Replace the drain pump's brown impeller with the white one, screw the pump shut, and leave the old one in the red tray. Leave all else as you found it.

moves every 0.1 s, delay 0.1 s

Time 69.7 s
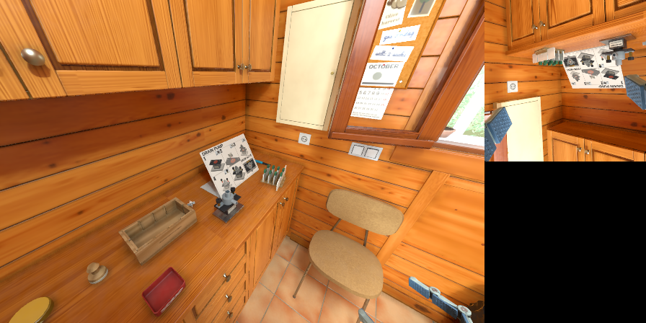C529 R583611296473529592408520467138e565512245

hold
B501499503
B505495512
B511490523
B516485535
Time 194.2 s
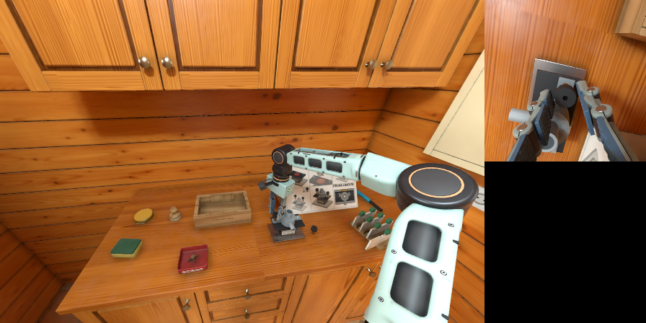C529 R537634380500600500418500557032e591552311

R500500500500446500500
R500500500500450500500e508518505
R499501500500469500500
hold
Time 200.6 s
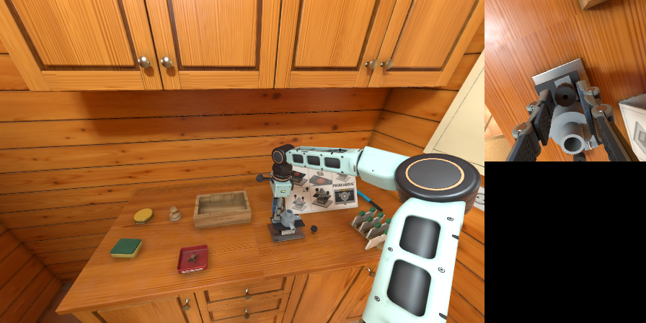C529 R537634380499600500465500594033e587547309

R500500500501446500500
R500500500500447500500e510518505
R499500500500447500500
R500500500500446500500e509518505
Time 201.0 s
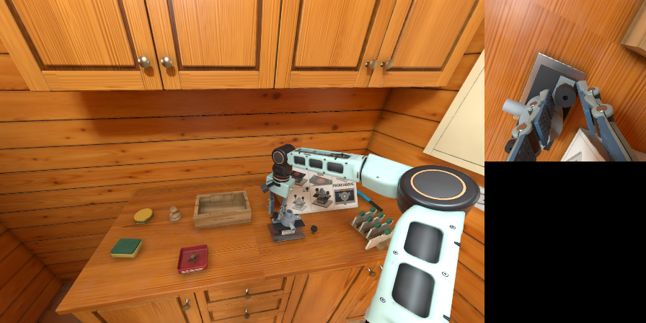C529 R537633380499600500413499549033e592554311

R500500499500450500500
R500501500500469500500
R500501501500490500500
R499500500
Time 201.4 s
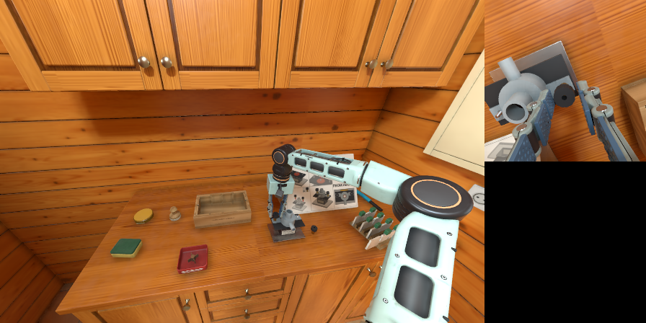C529 R537634380499600500400499493033e594558312

R500500500500500500467
R500500500
hold
hold
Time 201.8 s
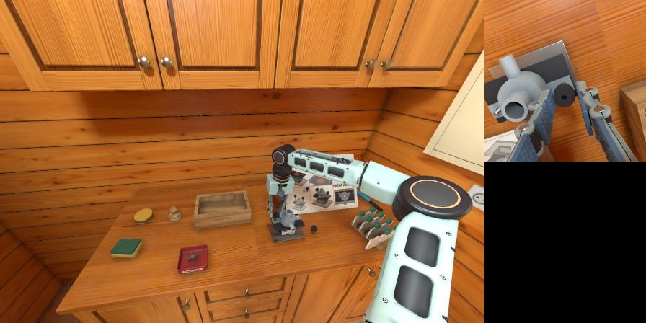C529 R537634380499600500400499493026e594558312

hold
hold
R498499500500504500500
R498500500500522500500e498495499
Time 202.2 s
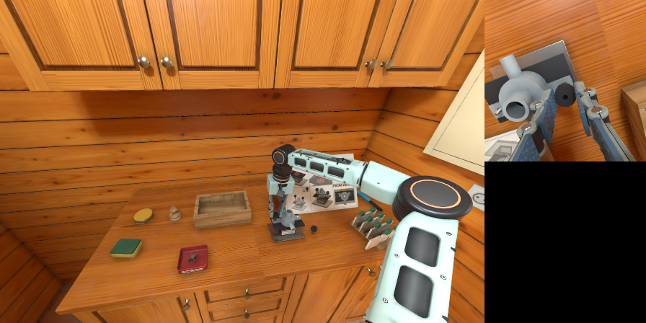C529 R537634380499600500400499493026e593558312

R498500500500542500500
R499500500500552500500e492485496
R499499500500554500500
R499499500500554500500e490483496
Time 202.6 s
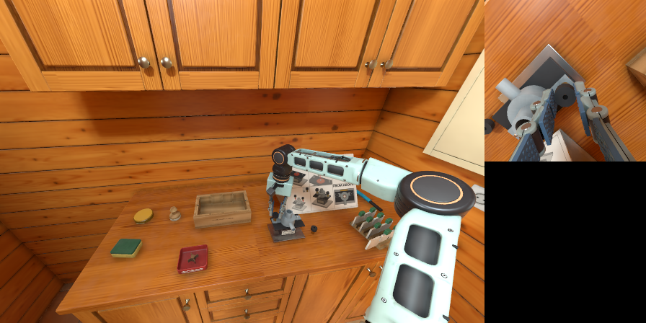C529 R537633380499600500415499552026e591552311

R499499500500554500500
R499499500500553500500
R499499500499554500500e488484496
R499499500499554500500
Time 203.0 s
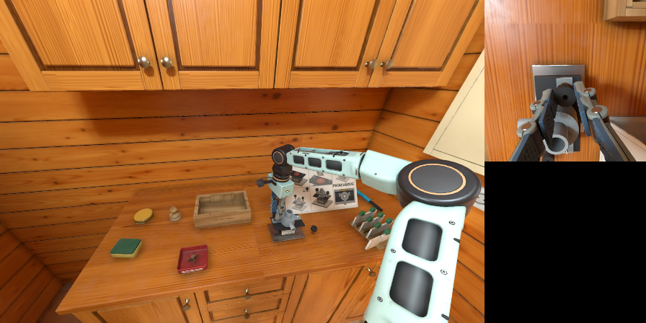C529 R537634380500600500479500598026e586545309

R499499500499553500500
R499499499499554500500e486485496
R499499499499553500500
R499499499499553500500
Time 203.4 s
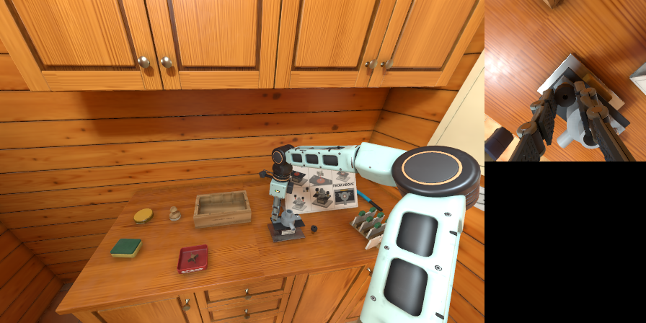C529 R537634380500600500556500583026e579538307

R499499499499554500500e485487497
R499499499499554500500
R499499499500553501500
R499499499500553501500e484489497
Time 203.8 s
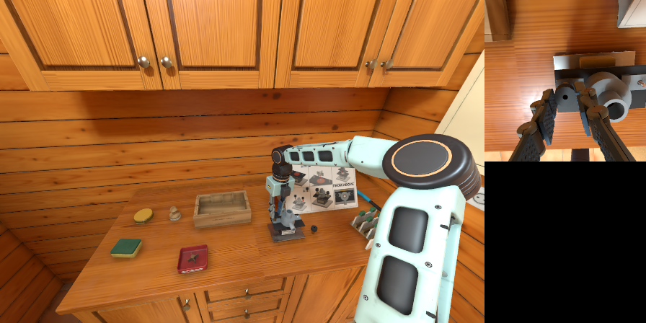C529 R537634380500600500600500508026e572532305

R499499499499554501500
R499499499499554501500
R499499499500553500500e485491498
R499499499500553500500
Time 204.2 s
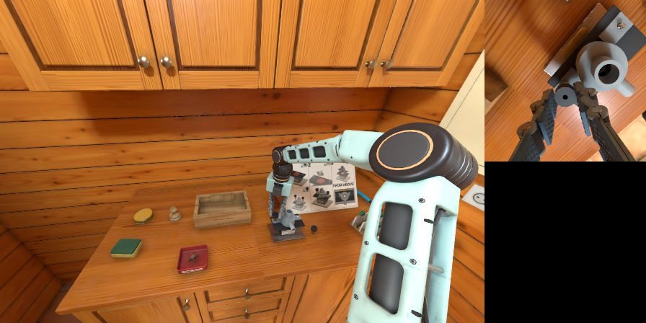C529 R537634380499600500581500441026e565528304

R499499500500553500500
R499499500500553500500
R499499500500553500500e486495498
R499499500500554500500
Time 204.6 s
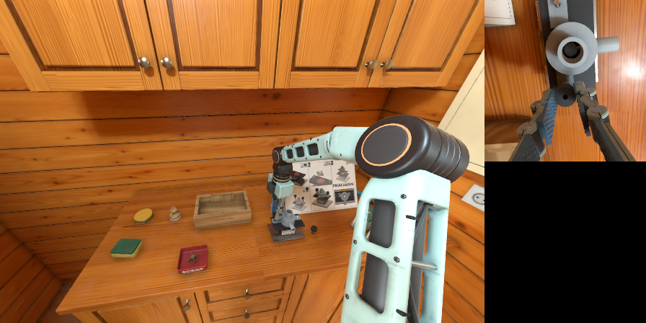C529 R537634380500600500514500401026e558525304

R499498500500550500514
R499498500500532500507
hold
hold
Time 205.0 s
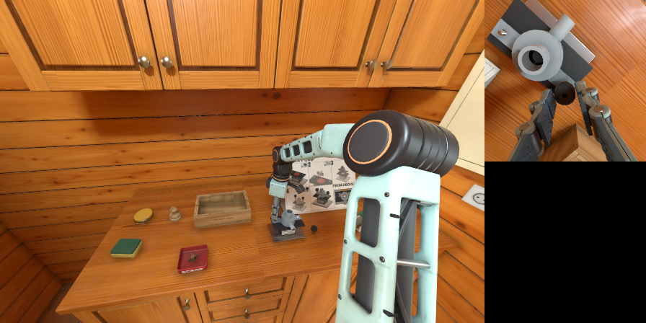C529 R537633380500600500458500409033e554523303

hold
hold
R500501500500478500500
R500501500500456500500e515505501
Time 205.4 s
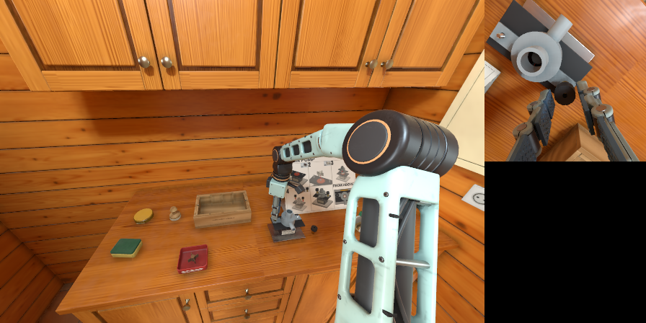C529 R537634380500600500461500408033e555524303

R501500500500447500500
R501500500500447500500
R499500500500446500500
R499501499500447500500e518508502
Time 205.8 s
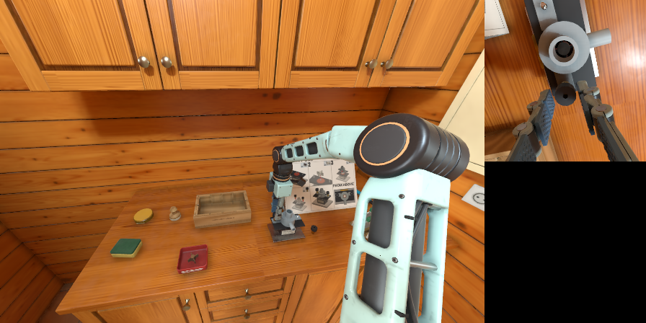C529 R537634380499600500547500412033e561526304

R500501500500447500500
R501500500500447500500
R500500500500446500500e517509503
R500501500500447500500
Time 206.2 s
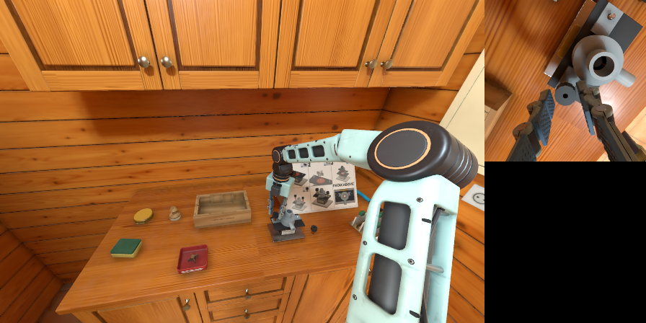C529 R537633380500600500593500463033e569530305

R500501500500447500500e518512503
R500500500500447500500
R500500500500447500500e518514503
R500500500500447500500
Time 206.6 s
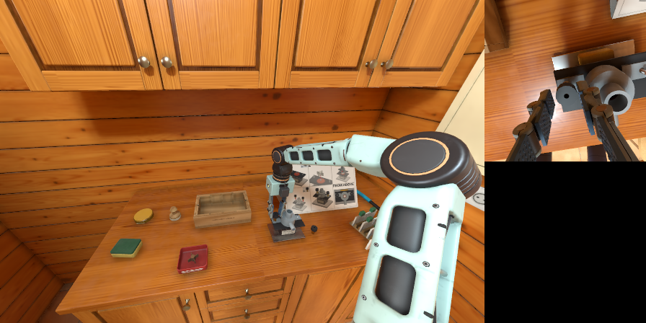C529 R537634380499600500587501550033e576535306

R500501500500446500500
R499500500500446500500e516516504
R500500500500447500500
R500500500500446500500e516517504
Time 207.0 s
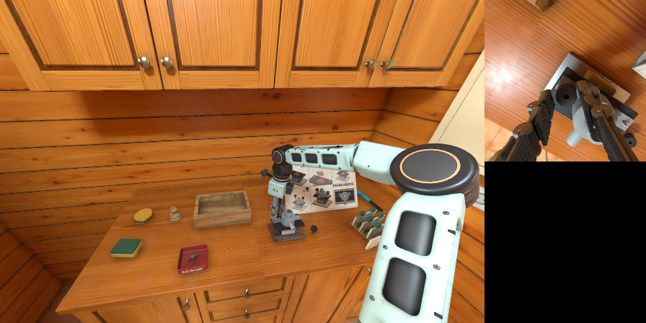C529 R537633380499600500524501597033e583542308

R500501500501447500500
R500501500501447500500
R500500500500447500500e512518505
R500500500500446500500
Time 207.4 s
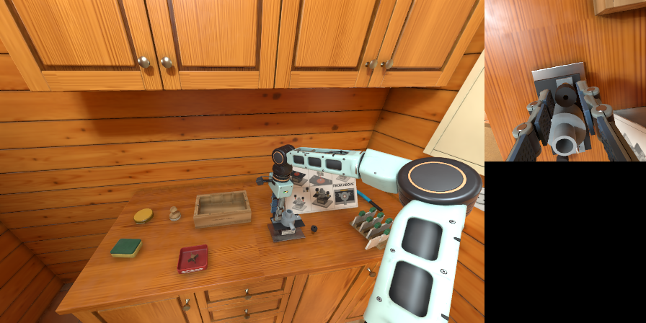C529 R537634380499600500455499590033e589549310

R500501500500447500500e510518505
R500500500500446500500
R499500500500446500500e508517505
R500501500501450500500
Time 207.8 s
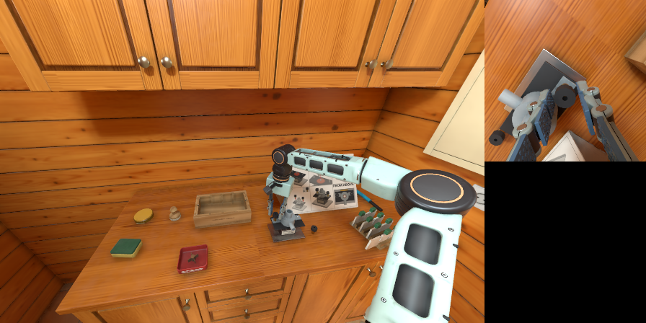C529 R537633380499600500405499530033e593556312

R500501500501469500500
R500500500500489500500
hold
R500500500500500500467
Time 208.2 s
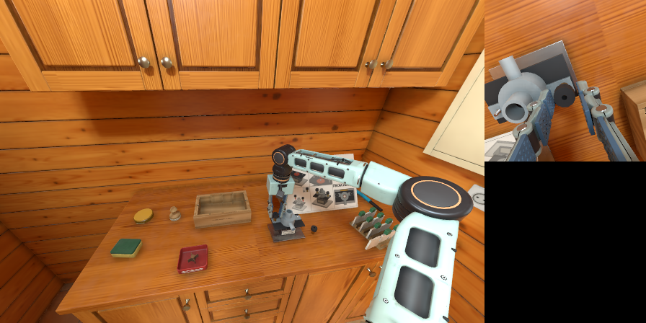C529 R537634380499600500400499493033e594559312

R500500500
hold
hold
hold
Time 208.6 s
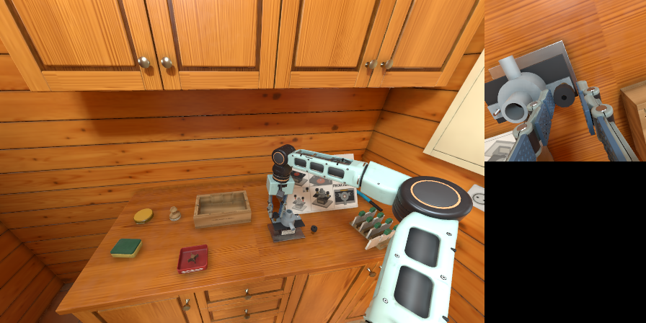C529 R537634380499600500400499493026e594558312

hold
hold
hold
R498500500500504500500
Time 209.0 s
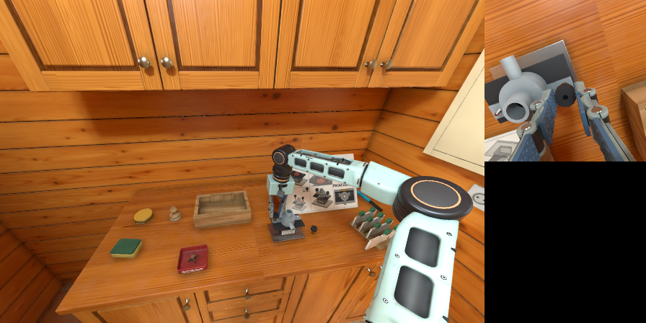C529 R537634380499600500400499493025e594558312

R498500500500523500500e497496500
R498500500500544500500
R499500500500554500500
R499500500499555500500e491484496
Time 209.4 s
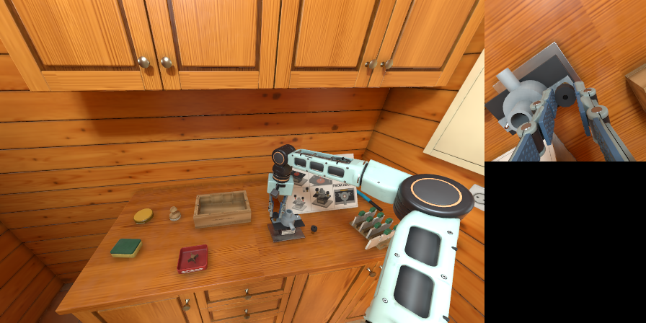C529 R537634380499600500411499545025e592553311

R499500500499555500500
R499500500500556500500e489483496
R499500500500556500500
R499500499500555500500e488483496
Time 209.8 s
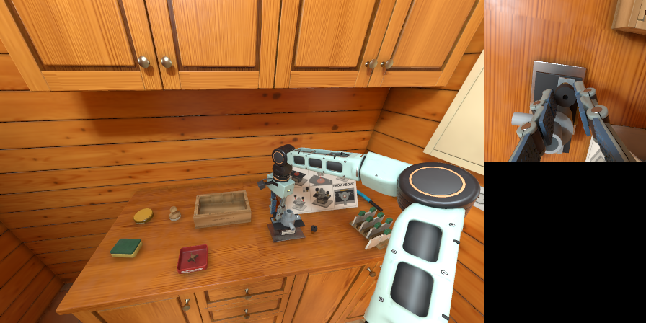C529 R537634380499600500474500597025e587546309

R499500499499555500500
R499500499499555500500
R499500499499555500500e485484496
R499500499499555500500
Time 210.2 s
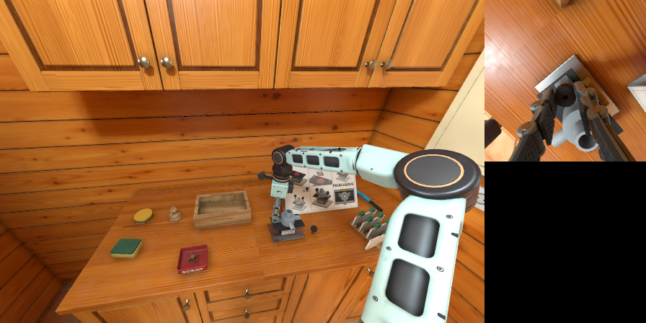C529 R537634380499600501553500585025e581539307

R499499499499555500500
R499499499499555500500e484487497
R499499499499555500500
R499499499499556501500
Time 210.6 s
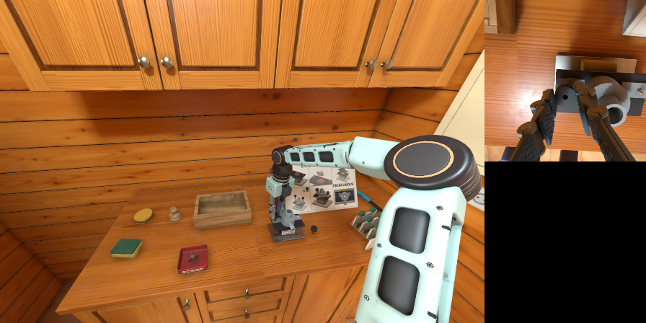C529 R537634380500600500598500518025e573533306

R499499499499555501500e484489497
R499499499500555501500
R499499499500555501500
R499499499500555501500e484492498
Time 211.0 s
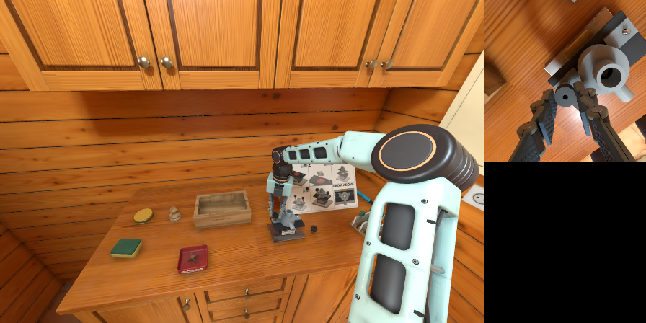C529 R537634380500600500586500449026e565528304

R499499499499557501500
R499499499500556501500
R499499499500556500500e485494498
R499499499500555500500
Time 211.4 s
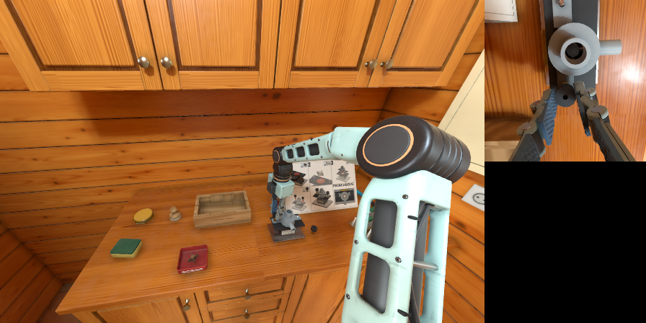C529 R537634380499600500520500402025e559525304

R499499500500555500500
R498499500500551500500
R499499500500533500500
hold
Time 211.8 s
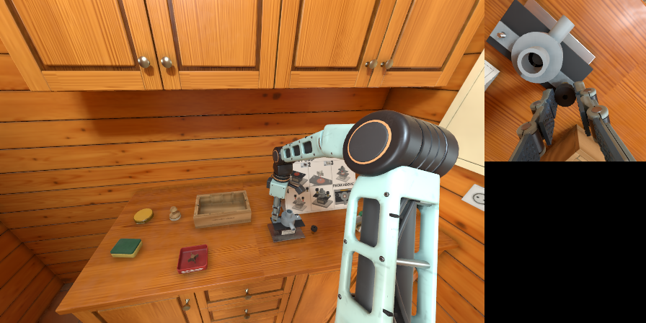C529 R537634380500600500445500417025e553523303

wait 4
R500498499
hold
hold
R500498499500524500500e498499499
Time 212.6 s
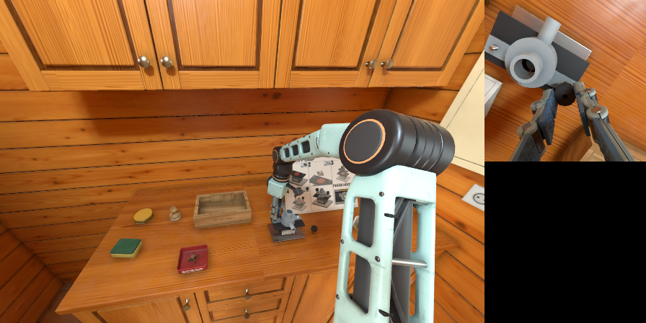C529 R537634380500600500440500420025e552523303

R500498499500543500500
R500498499500533500500
R500498499500513500500
hold
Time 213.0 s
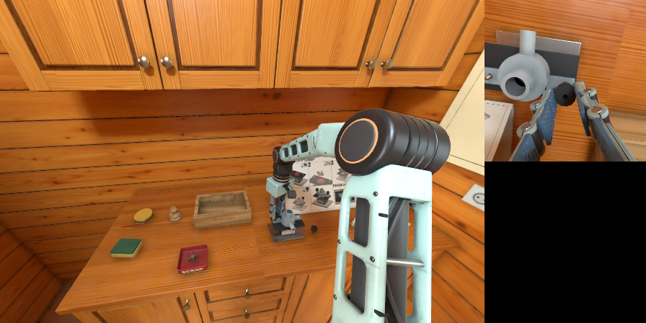C529 R537634380500600500415500447025e550522303

hold
R500498499500502500514
R500498499500502500510
hold
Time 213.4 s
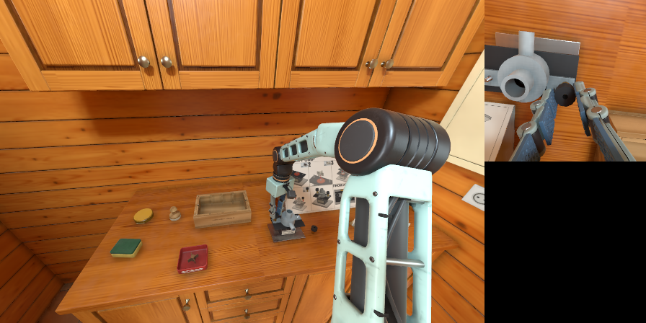C529 R537634380500600500415500448031e550522303

hold
R500493501
R500479500
R505473500500492500500
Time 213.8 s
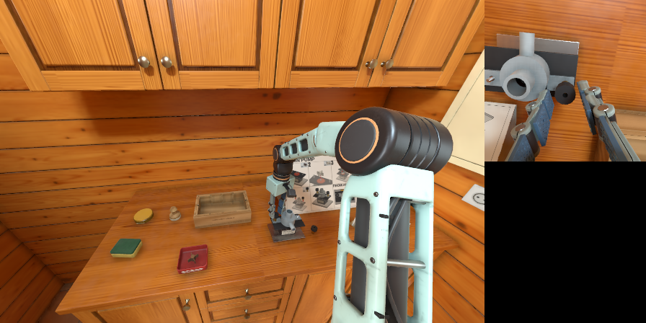C529 R537628380500600501415500448035e550521301

R514480499500478500500
R521488499499464500500
R522493499499455500500e519502497
R522496499500449500510e521503497
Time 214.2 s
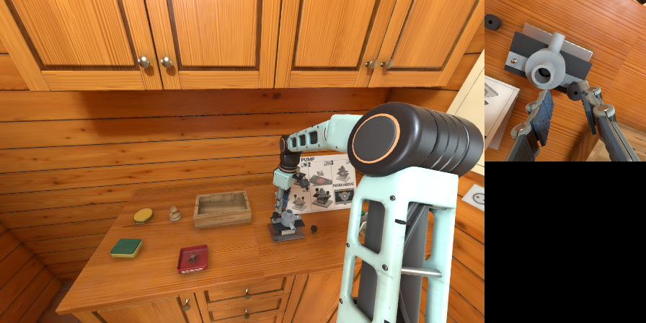C529 R546623380500600500456500410035e555520298

R522499499500448500500e520503497
R522500499500448500500e520504497
R522501499500447500500e521505497
R522501498500448500500e521506497
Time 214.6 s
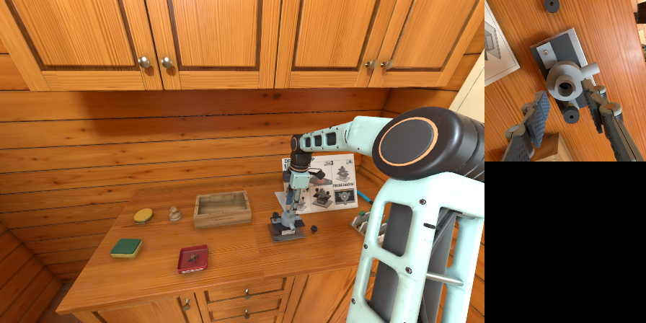C529 R554623379499600500523500403045e563522297

R522502498500447500500e521507497
R522504499500448500500e522509498
R522505499500448500500e523510498
R522506499500447500500e524511498
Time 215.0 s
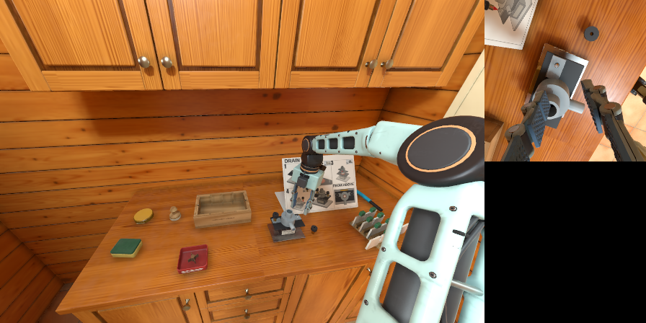C529 R565624379499600500590501456045e573526296

R521507499500448500500e524512498
R520509499500448499500e524514498
R520510499500447499500e525515498
R518511499500448500500e524516498
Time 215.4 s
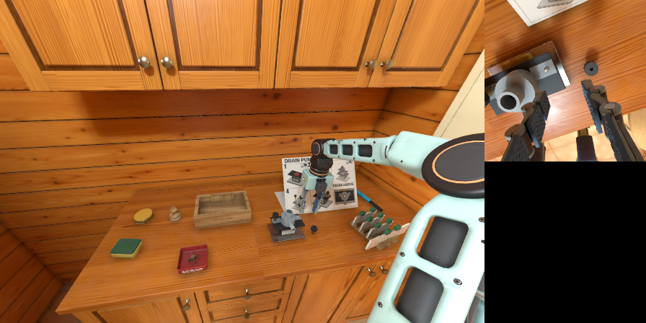C529 R574628378500600500594500533045e584532295

R518513499500448500500e524518498
R516515499500448500500e523520498
R515517499500448500500e522520499
R513519499500447500500e522522499
